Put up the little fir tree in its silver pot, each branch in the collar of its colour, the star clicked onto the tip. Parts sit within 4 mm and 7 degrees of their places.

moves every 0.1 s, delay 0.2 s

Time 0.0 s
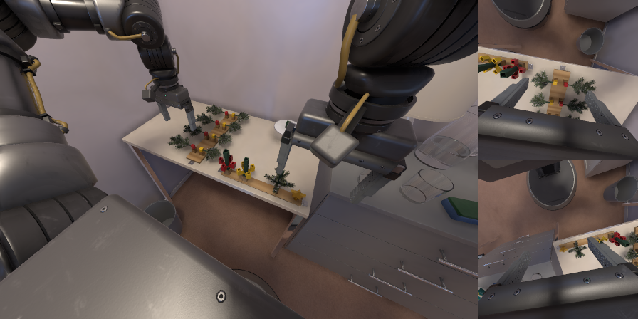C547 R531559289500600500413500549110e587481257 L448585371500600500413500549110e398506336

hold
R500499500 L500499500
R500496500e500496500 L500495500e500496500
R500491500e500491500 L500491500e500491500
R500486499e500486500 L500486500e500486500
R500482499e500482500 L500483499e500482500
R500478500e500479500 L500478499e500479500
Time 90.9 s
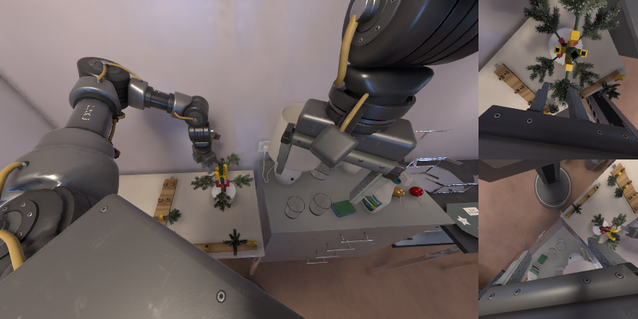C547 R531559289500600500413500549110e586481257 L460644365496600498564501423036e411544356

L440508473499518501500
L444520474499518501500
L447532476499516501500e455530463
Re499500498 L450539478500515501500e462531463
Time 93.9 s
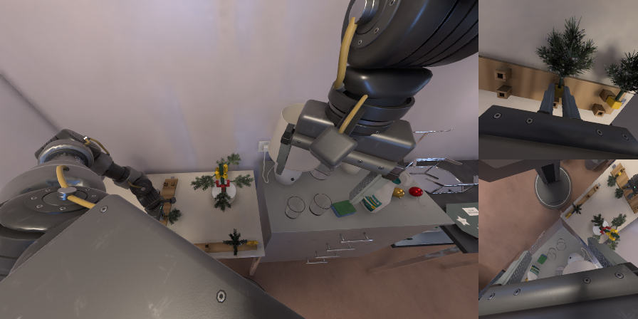C547 R531559289500600500413500549110e587481257 L398709338493600500504500400015e381581333

L501467501
L503459502501498500500
L508451506500492500500
L514446512500486499500
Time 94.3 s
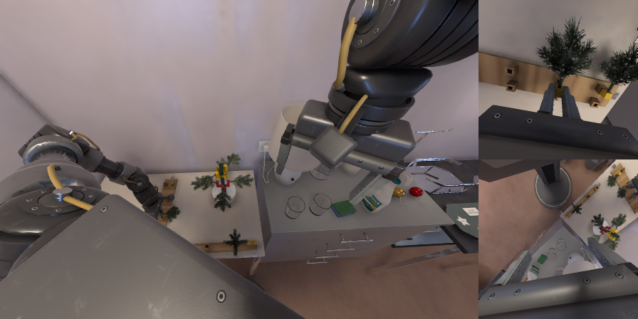C547 R531559289500600500413500549110e587480257 L398700338493600500504500400015e377575331

L521445519500480499500
L526448524499476499500
L532452529499471500500
L535456532500468500500
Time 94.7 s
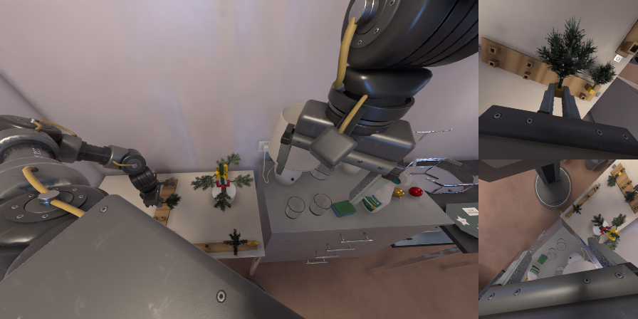C547 R531559289500600500413500549110e587481257 L405679344494600500524501403015e371565326

L538459533500466500500
L538461533500465499500e522492525
L540462533500463499500
L541465531501462500500
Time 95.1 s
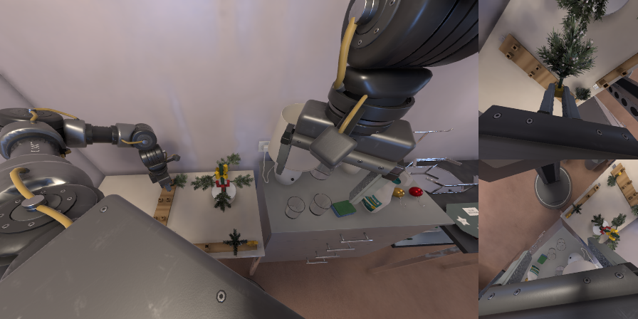C547 R531559289500600500413500549110e587480257 L418662356496600497563500422015e374562331

L542471527501462500500
L542476524501462500500e532489527
L542481521501462499500e533483526
L542484520501461500500e535480525
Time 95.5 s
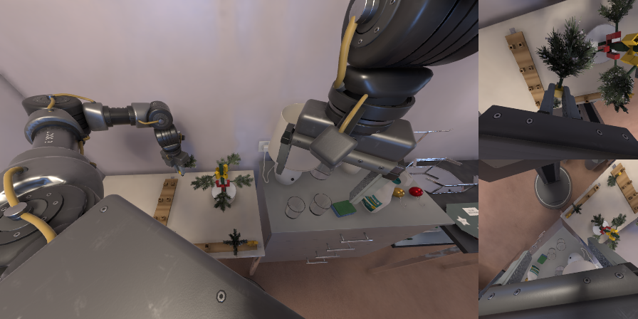C547 R531559289500600500413500549110e587480257 L434649367499600497593500463015e385559341

L542490516501462500500e537486521
L542495513501462500500e536493519
L542499511502462500500e535493518
L542502510502462500500e538497516
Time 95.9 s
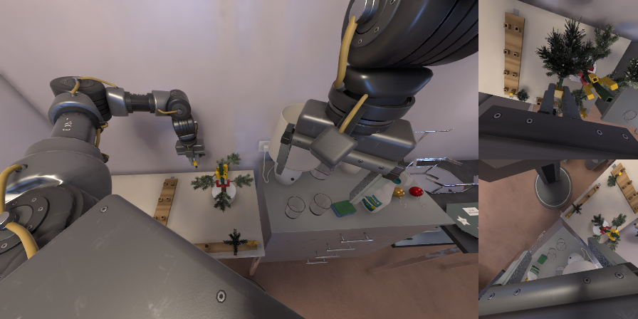C547 R531559289500600500413500549110e587480257 L451643374500600498599500514015e399552351

L540507510501463500500e537502515
L536514508501466500500
L526518506501476500500
L514520503501487500500
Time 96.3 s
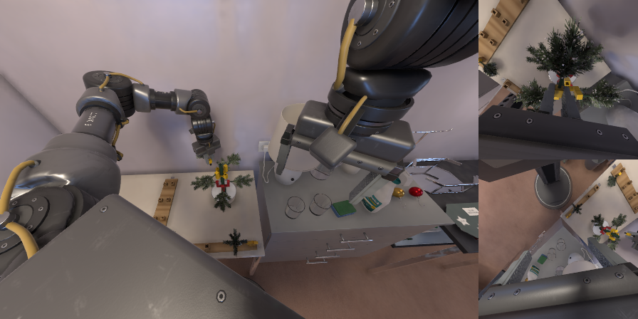C547 R531559289500600500413500549110e587481257 L467645378501600499579500561015e414552357

L505513501500495500500
hold
hold
hold
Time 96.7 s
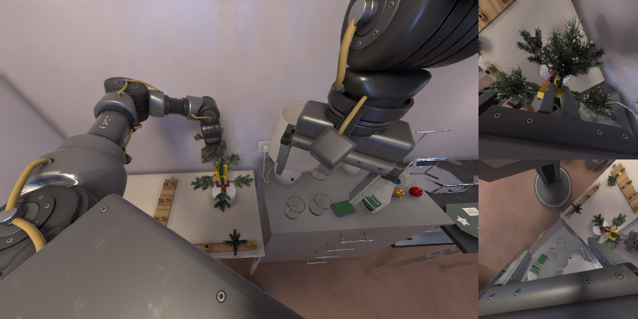C547 R531559289500600500413500549110e587481257 L473652379500600500567500574015e421556359

hold
L500500500
hold
hold
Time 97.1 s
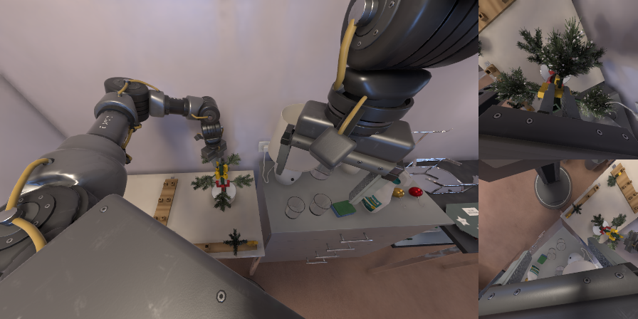C547 R531559289500600500413500549110e587481257 L473651379500600500568500574015e422556359

hold
L500505500
L500510501
L500514501
L500514500
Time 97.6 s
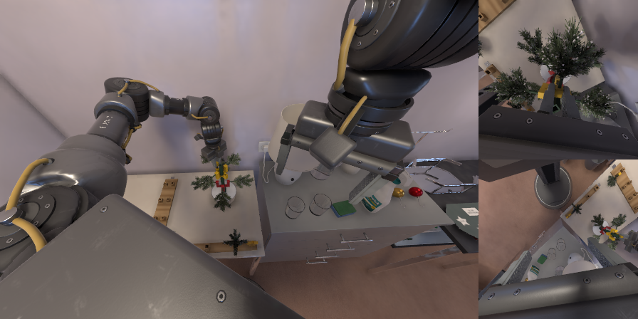C547 R531559289500600500413500549110e587481257 L473652380500600500568500574015e422557359

L500512500
L500509500
L500505500
hold
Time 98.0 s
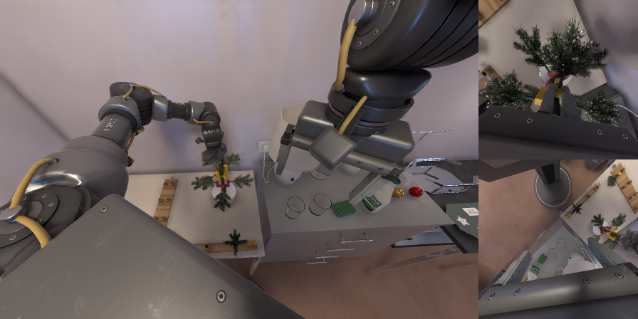C547 R531559289500600500413500549110e587481257 L472657380500600500568500574015e423560359

hold
hold
L500501500500500500520
hold
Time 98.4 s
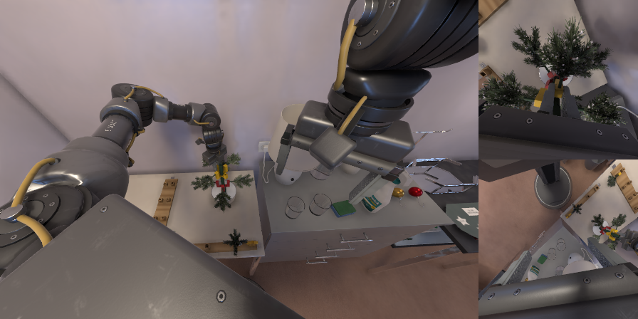C547 R531559289500600500413500549110e587481257 L473658380500600500568500574015e423561360

L500500500
L500499500
hold
L500496500
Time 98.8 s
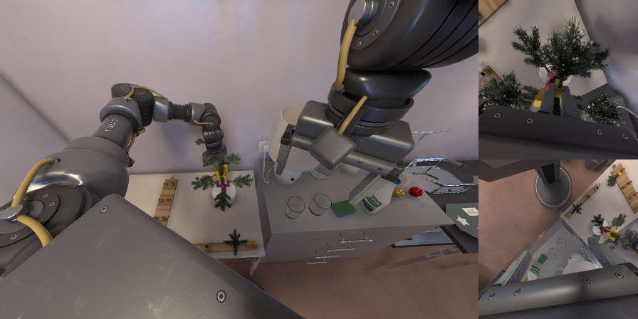C547 R531559289500600500413500549110e587481257 L472658380500600500568500574015e423561359

L500486500
L498474498500502500500
L489464489500510500500
L479460478500520500500
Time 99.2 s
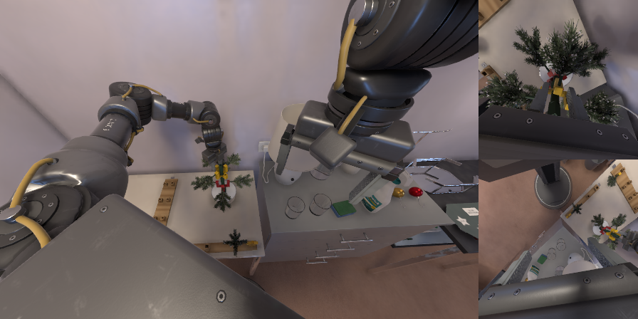C547 R531559289500600500413500549110e587481257 L472655380500600500568500574035e422559359

L468467468499530500500
L461478461499537499500e455479481
L457490458498540499500e454484478
L456497457498540500500e455493476
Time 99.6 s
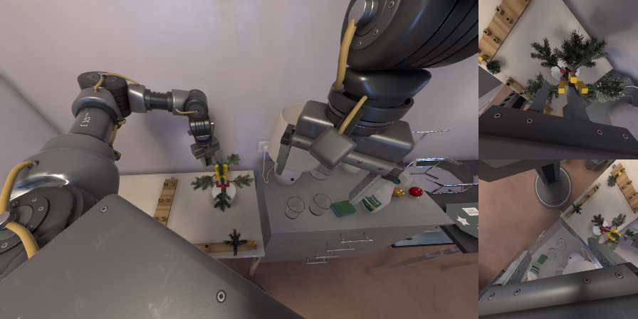C547 R531559289500600500413500549110e586481257 L463641371500600500586500550035e411552356

L456505457498541501500e457503475
L458511458498540500500e460510473
L458520458498540500500e462513472
Re500500500 L458527458498539501500e464519471
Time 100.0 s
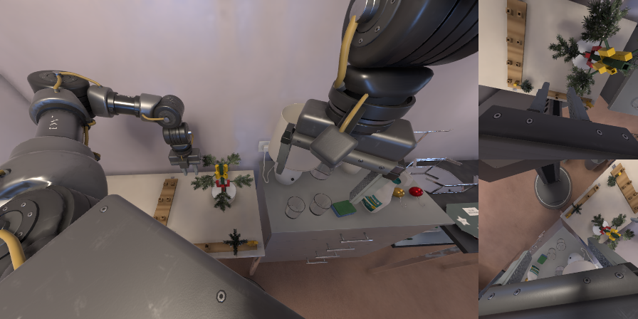C547 R531559289500600500413500549110e587480257 L446641355500600498600500497035e393548347

L458534460499538501500e467519471
L460538462499537501500
L463543464499535501500
L466546466499533501500
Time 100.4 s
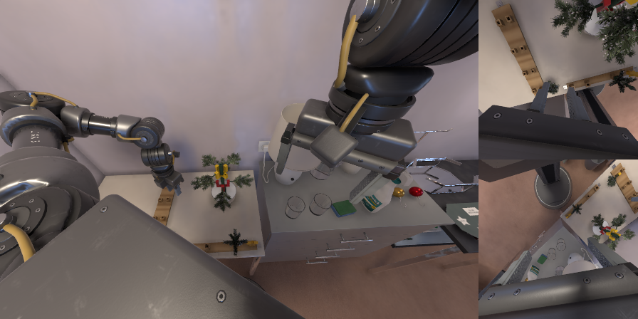C547 R531559289500600500413500549110e587480257 L429652339498600497585500447035e379554336

L467548468499531501500
L468549469499530500500e487515482
L468549470500530500500e492517485
L468549471500529500500e495518489
